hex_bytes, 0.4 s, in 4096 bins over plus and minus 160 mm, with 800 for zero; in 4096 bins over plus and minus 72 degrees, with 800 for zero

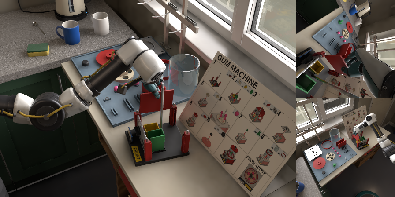R 29 794 922, 40 91 8, -40 9 91, 0, tips 16 41 124, 21 57 125, 3 54 123, -10 40 66, -21 39 59. Base. Camera 969, 0 66 75, 100 0 0

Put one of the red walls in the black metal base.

82D80880A81B7D0807FFF800800800800800800800800800800800800800800800800800800
